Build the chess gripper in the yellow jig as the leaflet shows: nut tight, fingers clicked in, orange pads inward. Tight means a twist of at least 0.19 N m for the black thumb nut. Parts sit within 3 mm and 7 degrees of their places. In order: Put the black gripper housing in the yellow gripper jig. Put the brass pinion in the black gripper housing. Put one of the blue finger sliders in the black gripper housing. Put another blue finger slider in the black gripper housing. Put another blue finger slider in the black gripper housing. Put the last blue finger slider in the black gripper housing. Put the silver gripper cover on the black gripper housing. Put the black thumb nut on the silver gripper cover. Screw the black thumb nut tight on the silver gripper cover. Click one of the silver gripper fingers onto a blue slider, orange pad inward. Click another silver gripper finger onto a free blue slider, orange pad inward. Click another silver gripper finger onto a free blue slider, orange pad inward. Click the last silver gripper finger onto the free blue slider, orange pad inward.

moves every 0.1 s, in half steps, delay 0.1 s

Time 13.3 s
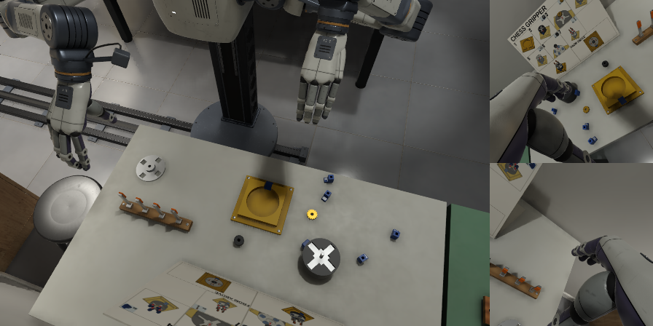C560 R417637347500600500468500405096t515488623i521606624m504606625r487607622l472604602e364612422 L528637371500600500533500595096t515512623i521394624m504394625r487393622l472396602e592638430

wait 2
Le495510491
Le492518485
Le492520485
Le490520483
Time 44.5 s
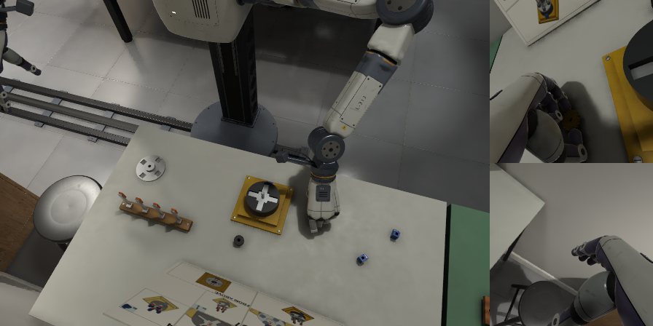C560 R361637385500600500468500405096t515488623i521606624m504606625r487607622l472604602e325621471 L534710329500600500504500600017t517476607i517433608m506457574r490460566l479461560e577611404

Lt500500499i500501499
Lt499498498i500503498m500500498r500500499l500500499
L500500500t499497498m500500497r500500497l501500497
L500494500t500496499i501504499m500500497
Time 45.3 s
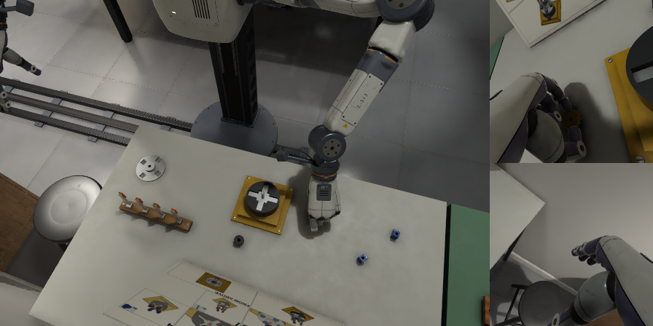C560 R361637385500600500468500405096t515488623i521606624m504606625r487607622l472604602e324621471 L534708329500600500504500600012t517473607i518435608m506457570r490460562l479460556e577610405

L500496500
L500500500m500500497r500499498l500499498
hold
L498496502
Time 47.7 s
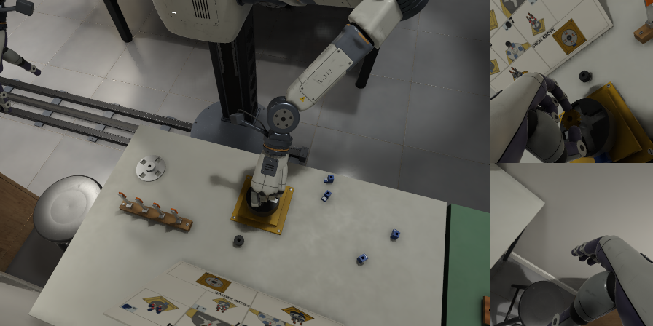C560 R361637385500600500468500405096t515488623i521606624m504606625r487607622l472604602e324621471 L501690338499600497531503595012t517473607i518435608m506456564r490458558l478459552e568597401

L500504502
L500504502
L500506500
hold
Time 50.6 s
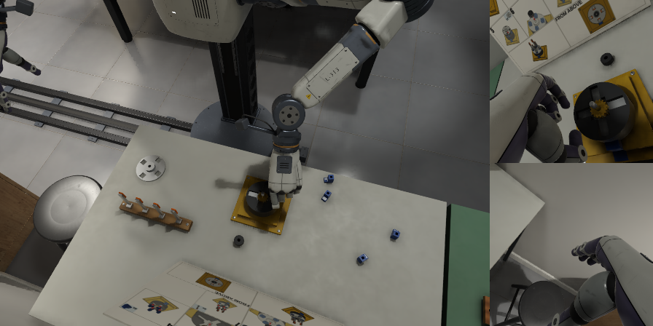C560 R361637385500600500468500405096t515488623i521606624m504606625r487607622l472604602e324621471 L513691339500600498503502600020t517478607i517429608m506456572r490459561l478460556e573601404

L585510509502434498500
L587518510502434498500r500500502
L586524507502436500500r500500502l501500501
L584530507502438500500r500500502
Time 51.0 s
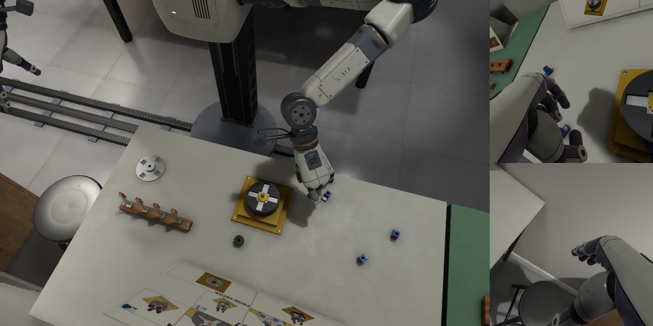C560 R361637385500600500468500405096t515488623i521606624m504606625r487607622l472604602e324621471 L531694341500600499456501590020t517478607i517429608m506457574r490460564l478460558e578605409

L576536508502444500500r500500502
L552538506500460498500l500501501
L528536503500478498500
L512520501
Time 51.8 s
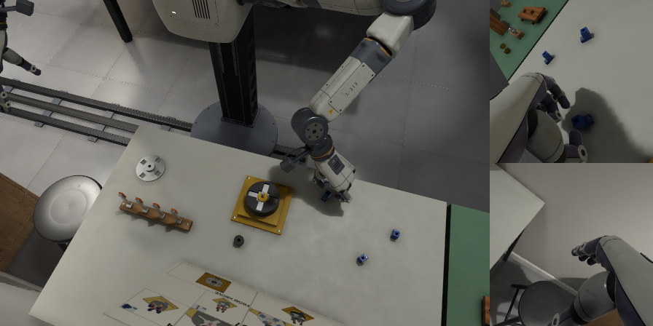C560 R361637385500600500468500405096t515488623i521606624m504606625r487607622l472604602e324621471 L546703343500600500426500567020t517477607i517429608m506457574r490460566l479461560e579610408

L498514500
L500518500i500505500
L500518500t500498500i500505500
L500514500i501505500
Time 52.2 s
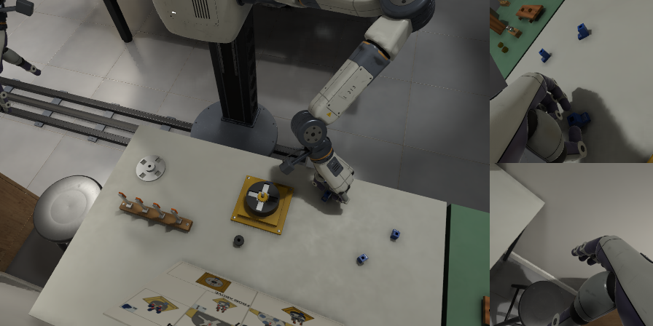C560 R361637385500600500468500405096t515488623i521606624m504606625r487607622l472604602e325621471 L545706343500600500426500568013t518473607i517434608m506457574r490460566l479461560e578610406

L500508500t500498500i501505500
L500504500t500497500i501505500
Lt500496500i500505500
Lt500496500i500505500
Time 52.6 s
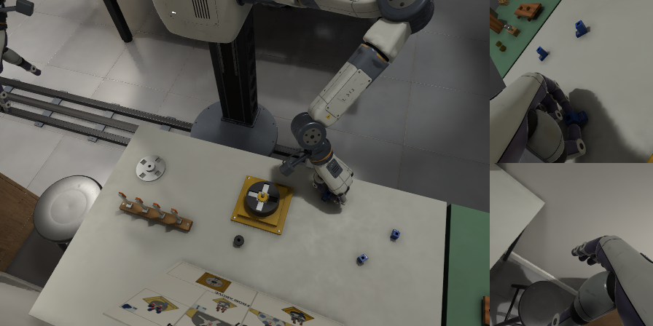C560 R361637385500600500468500405096t515488623i521606624m504606625r487607622l472604602e325621471 L546707343500600500426500568007t517470607i519440608m506457574r490460566l479461560e577610405

Lt500496500i500505500
Lt500500499i500502499
L500500500t501498498i501504497m500500499r500500498l500500498
L500496500t501495496i501506495m500500497r500500497l501500497
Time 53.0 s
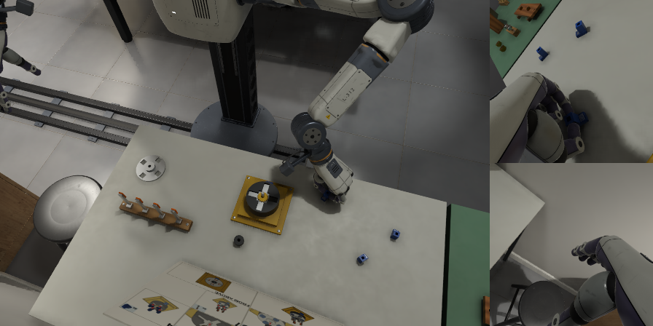C560 R361637385500600500468500405096t515488623i521606624m504606625r487607622l472604602e325621471 L545707343500600500426500568004t517469607i518443609m506457574r490460566l479461560e577610405

L500490500
L500484500t500494497i502507496m500500497r500500497l501499497
L500482500m500500497r500500497
L500488500m500500497l500500498
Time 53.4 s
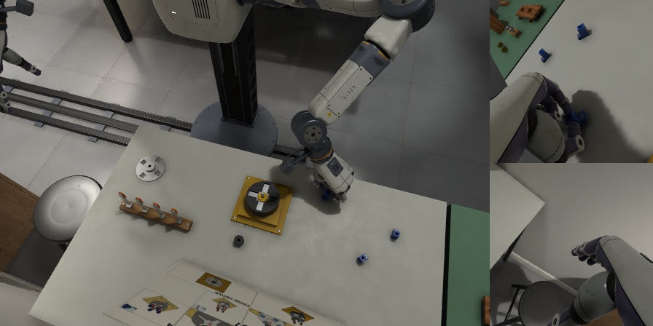C560 R361637385500600500468500405096t515488623i521606624m504606625r487607622l472604602e325621471 L545705343500600500426500568003t518467606i519442608m506457570r490460562l479460556e578610406

Lm500500497r500500497l500500498
hold
Lm500500497r500499497l500499498
L498498500
L486482496500510500500m500500497r499499498l500499498
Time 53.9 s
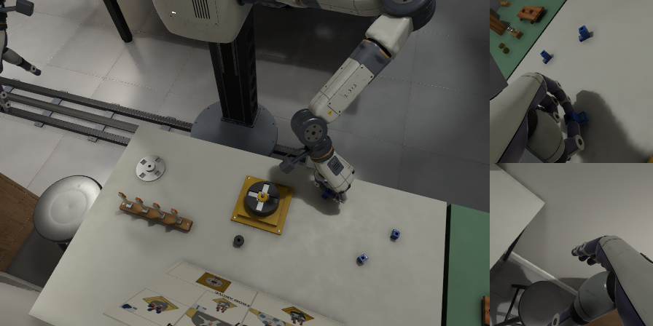C560 R361637385500600500468500405096t515488623i521606624m504606625r487607622l472604602e324621471 L545704343500600500426500568002t518467606i520442608m506457566r491460559l479460553e578610407

L471466493500526498500
L451458491498544498500
L433456487496560498500m500499499r500499499l500499499
L423460484496566500500
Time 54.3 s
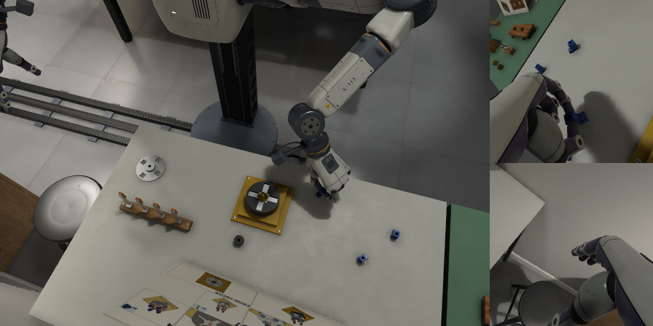C560 R361637385500600500468500405096t515488623i521606624m504606625r487607622l472604602e325621471 L539698342501600500440501580002t518467606i520442608m506457563r490459557l478459551e579608409

L421468483498568500500
L421474483498570500500
L423480484496568500500
L429490486496564502500
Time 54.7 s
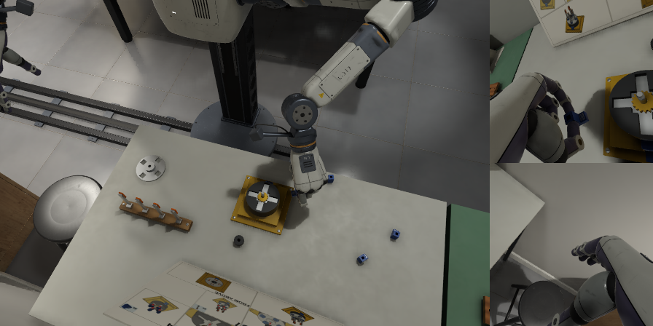C560 R361637385500600500468500405096t515488623i521606624m504606625r487607622l472604602e324621471 L523691338501600497487503599003t518467606i520442608m506456563r490458556l478458551e578604409

L439502487496556502500
L461516490498534502500
L482524496500514502500
L496516500500504502500
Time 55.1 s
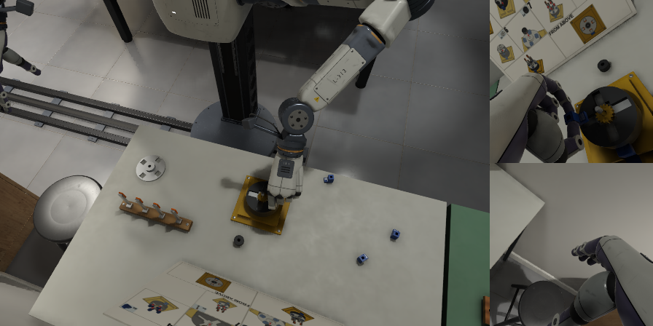C560 R361637385500600500468500405096t515488623i521606624m504606625r487607622l472604602e324621471 L510691335500600495525505597003t518467606i520442608m506456563r490458556l478458551e573601405

hold
hold
hold
L500504500
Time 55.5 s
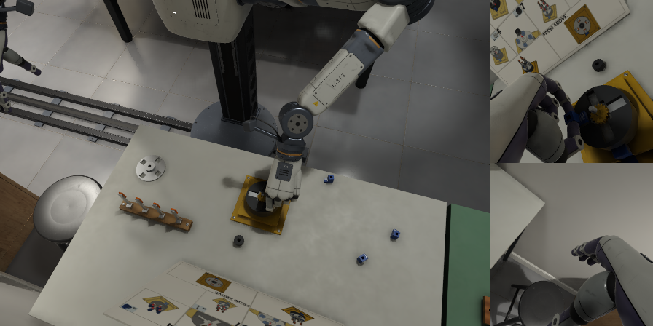C560 R361637385500600500468500405096t515488623i521606624m504606625r487607622l472604602e324621471 L509693335499600494527506596003t518467606i520442608m506456563r490458556l478458551e573602404

L500508500
L502506500
L502504500
hold
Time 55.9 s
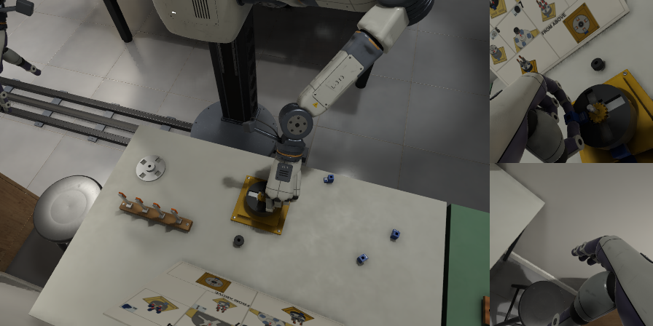C560 R361637385500600500468500405096t515488623i521606624m504606625r487607622l472604602e325621471 L509694335499600495527505596003t518467606i520442608m506456563r490458556l478458551e573603404

L500504500
hold
L500504500
hold
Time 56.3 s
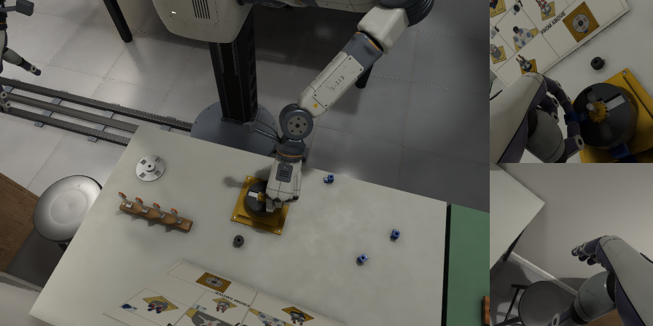C560 R361637385500600500468500405096t515488623i521606624m504606625r487607622l472604602e324621471 L510694335499600494527506596003t518467606i520442608m506456563r490458556l478458551e573603403

hold
hold
L500502500
L500506500
L500506500
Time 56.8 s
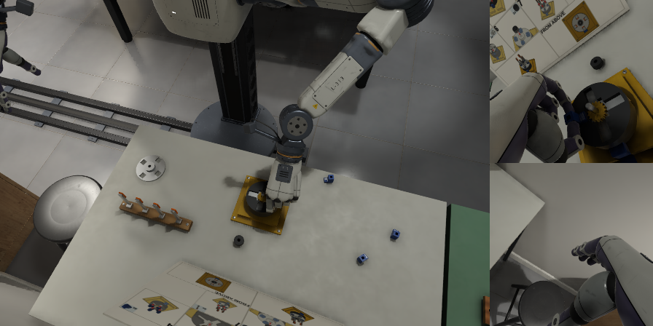C560 R361637385500600500468500405096t515488623i521606624m504606625r487607622l472604602e324621471 L510695335499600494527506596003t518467606i520442608m506456563r490458556l478458551e573603403

L500504500
L500502500
hold
hold
Lt500497499i500506497r500499500
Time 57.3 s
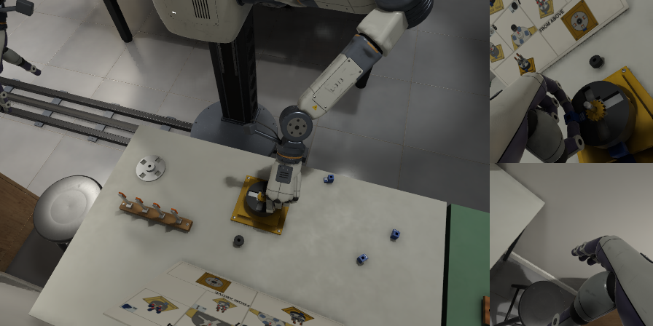C560 R361637385500600500468500405096t515488623i521606624m504606625r487607622l472604602e325621471 L510696335499600495527506596003t518467606i520442608m506456563r490458556l478458551e573604403

L500502500t500499499i500502499
L500500500t500501500i500499500r500501500
L500496500t500504501i500497500r500501500
L502484500t500506502i500495500
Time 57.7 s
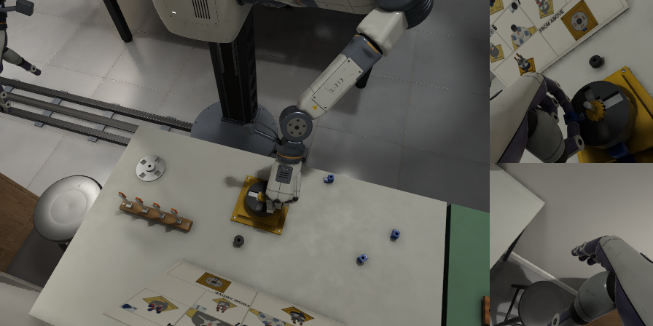C560 R361637385500600500468500405096t515488623i521606624m504606625r487607622l472604602e325621471 L510696335499600494527506596004t518467606i519441608m506456563r490458556l478458551e573604403

L508472503t499512500i499486499m500501505r500501504l500502504
L529472513502494498500t499507499i498489499m500502507l500501503
L550478524502490498500i498494499m500502507r500501507l501502506e537500546
L561490529502488500500m500500506l501501503e546516555
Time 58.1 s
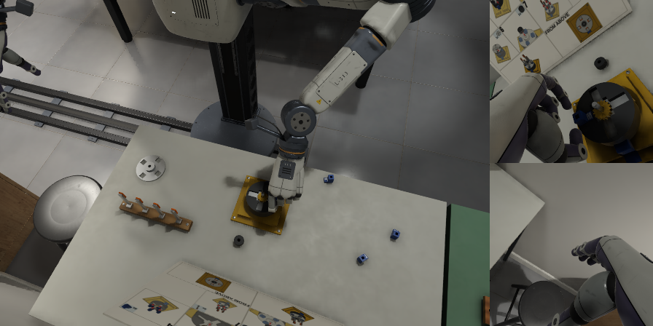C560 R361637385500600500468500405096t515488623i521606624m504606625r487607622l472604602e324621471 L512691336500600495525505597020t517478607i518429608m506457567r490459559l478460553e576602407

L565500531502488500500m500499504r500500504l500500502e554542562
L563506531504488500500m500499503l500500502e550548562
L561512531504486500500r500500502e531514552
L563516531504486498500e512472540
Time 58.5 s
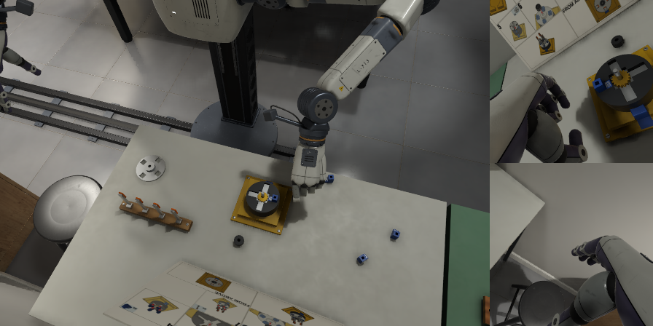C560 R361637385500600500468500405096t515488623i521606624m504606625r487607622l472604602e324621471 L526691343499600497516504599020t517477606i517429607m506457573r490460564l478460557e587610420

L569520532502486498500l500500502e502452534
L577528536502484498500
L578540539504484498500
L557544528504490500500
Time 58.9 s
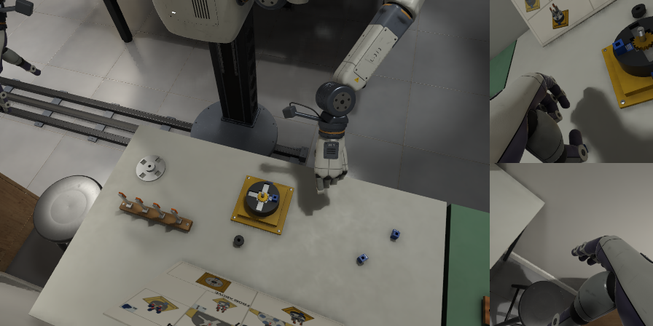C560 R361637385500600500468500405096t515488623i521606624m504606625r487607622l472604602e324621471 L540695350500600498505502600020t517477606i517429607m506457574r490460566l478461559e588602428

L533540516502494500500
L513526505
L504508500
hold
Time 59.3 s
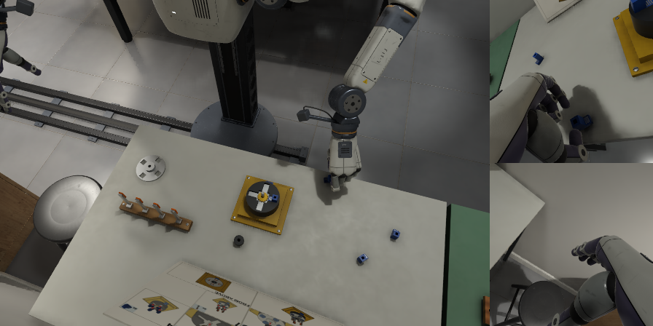C560 R361637385500600500468500405096t515488623i521606624m504606625r487607622l472604602e324621471 L549703354500600500500500600020t517477606i517429607m506457574r490460566l478461560e589603430

hold
Le504506504
Le511520511
Le514530516
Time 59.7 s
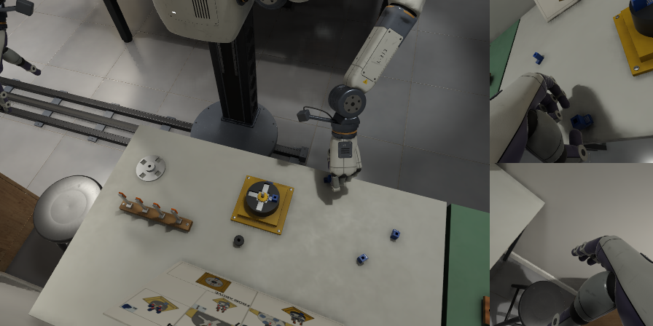C560 R361637385500600500468500405096t515488623i521606624m504606625r487607622l472604602e324621471 L549703354500600500500500600020t517477606i517429607m506457574r490460566l478461560e590603431

Le514530518
Le512530517
L500500500e510528515
Le509524513
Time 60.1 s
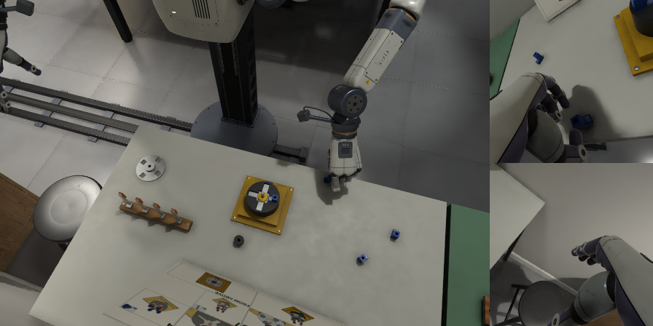C560 R361637385500600500468500405096t515488623i521606624m504606625r487607622l472604602e324621471 L549703354500600500500500600020t517477606i517429607m506457574r490460566l478461560e592610434

Le509524513
Le507522511
Le505520509
Le505520509
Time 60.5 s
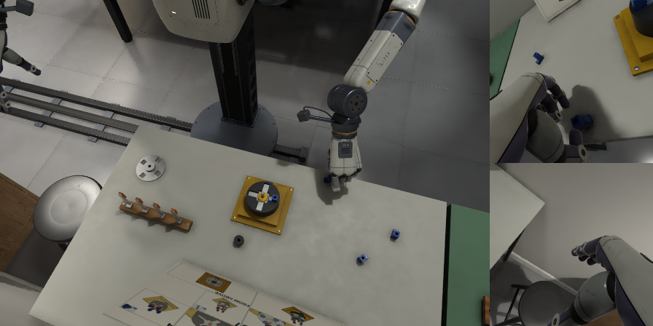C560 R361637385500600500468500405096t515488623i521606624m504606625r487607622l472604602e324621471 L549703354500600500500500600020t517477606i517429607m506457574r490460566l478461560e594615437

Le503520506
Le503520506
Le505520511
hold
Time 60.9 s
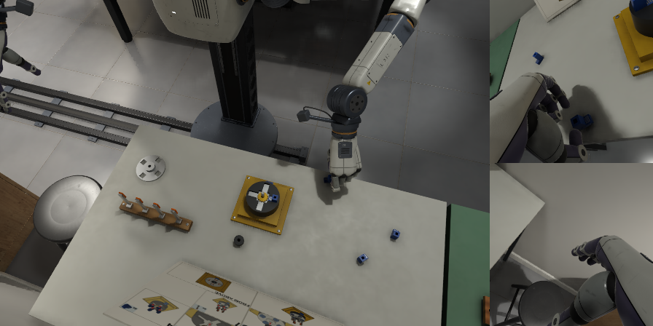C560 R361637385500600500468500405096t515488623i521606624m504606625r487607622l472604602e324621471 L549703354500600500500500600020t517477606i517429607m506457574r490460566l478461560e595619439

Le503518506
Le503522506
Le503520506
Le502518504
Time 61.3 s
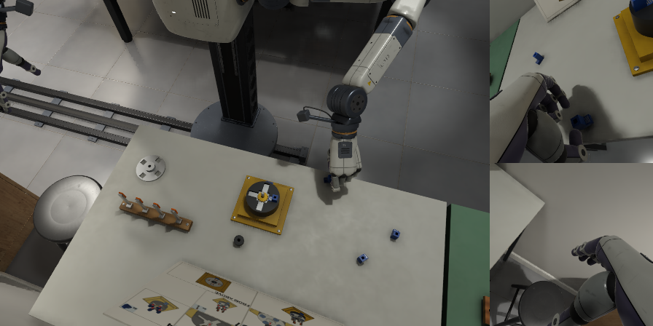C560 R361636385500600500468500405096t515488623i521606624m504606625r487607622l472604602e324620471 L549703354500600500500500600020t517477606i517429607m506457574r490460566l478461560e596623441

Le503518506
Re500498500 Le501520508
Re500498500 Le501520508
hold
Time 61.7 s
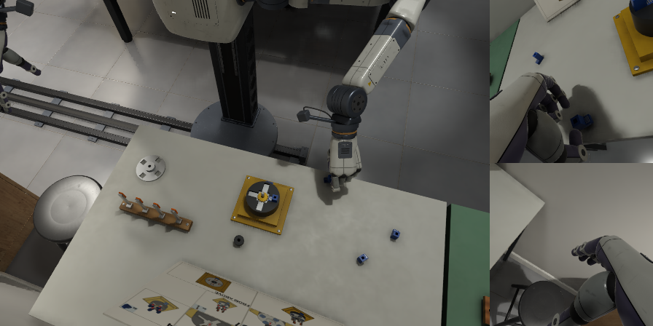C560 R361637385500600500468500405096t515488623i521606624m504606625r487607622l472604602e324620471 L549703354500600500500500600020t517477606i517429607m506457574r490460566l478461560e596627442

hold
hold
L500506500t500495500i500505500
L502514500
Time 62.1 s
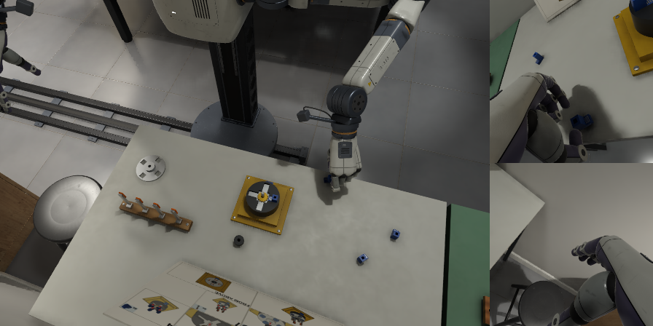C560 R361637385500600500468500405096t515488623i521606624m504606625r487607622l472604602e324620471 L549703354500600500500500600019t517477606i517429607m506457574r490460566l478461560e596628443

L502518500i500505500
L500518500i500505500
L498514500t500499500
L498508500t500498500i500505500
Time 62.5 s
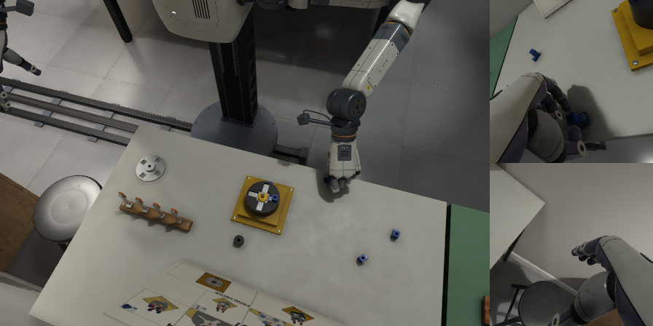C560 R361637385500600500468500405096t515488623i521606624m504606625r487607622l472604602e324620471 L549707354500600500500500600011t517472606i518436608m506457574r490460566l478461560e596628441

L500504500t500497500i500505500
Lt500496500i500505500
Lt501496500i501505500
Lt501496500i501505500
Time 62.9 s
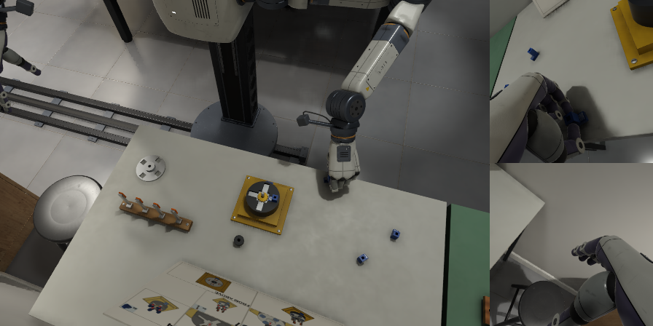C560 R361637385500600500468500405096t515488623i521606624m504606625r487607622l472604602e324620471 L549707354500600500500500600005t517469606i518441608m506457574r490460566l478461560e596628441

Lt500501499i500501499
Lt500499498i500503498m500500499r500500499l501500499
L500496500t501496497i501505496m500500497r500500497l501500497
L500490500t501494497
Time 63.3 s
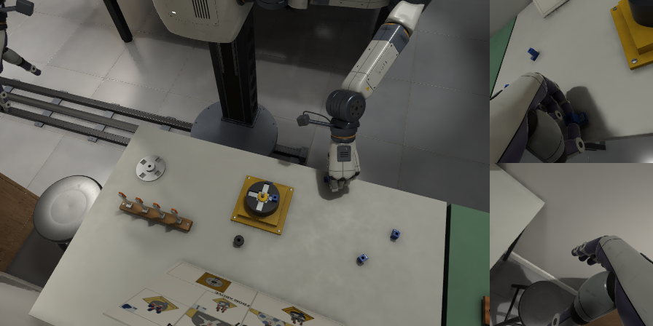C560 R361637385500600500468500405096t515488623i521606624m504606625r487607622l472604602e324620471 L549707354500600500500500600005t517469606i518442608m506457574r490460566l478461560e596628441

L500484500t500494498i501506497m500500497r500500497l501500497
L500482500i501507497m500500497r500500497l501500498
L500488500m500500497l500500498
Lm500500497r500500497l500500498
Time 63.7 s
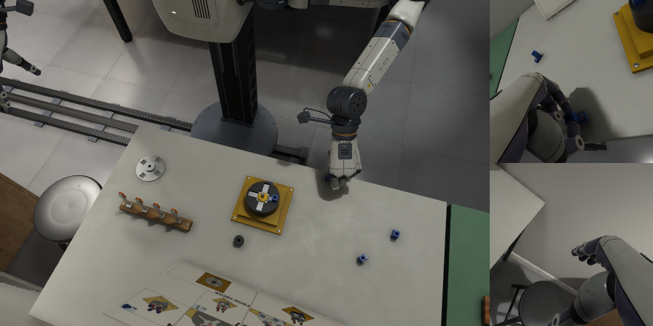C560 R361637385500600500468500405096t515488623i521606624m504606625r487607622l472604602e324620471 L549704354500600500500500600003t518467606i518442608m506457569r491460561l479461556e596628442

hold
Lm500500497r500499497l500499498
L498498500500498500500
L488484499500490500500
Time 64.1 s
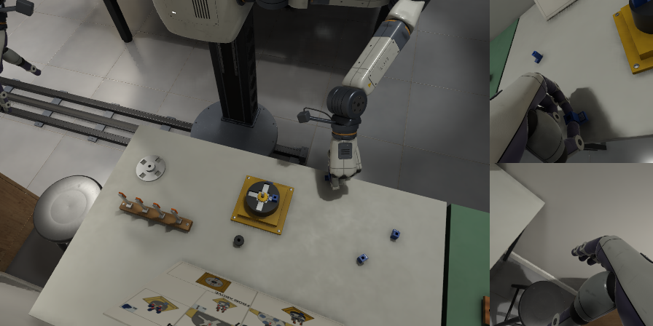C560 R361637385500600500468500405096t515488623i521606624m504606625r487607622l472604602e324620471 L549704354500600500500500600003t518467606i518442608m506457566r491459558l479460553e596628442

L474468495500480500500m500499498r499499498l500499498
L451458491500462500500
L431458488498448500500
L421460485498438500500m500499499r500498499
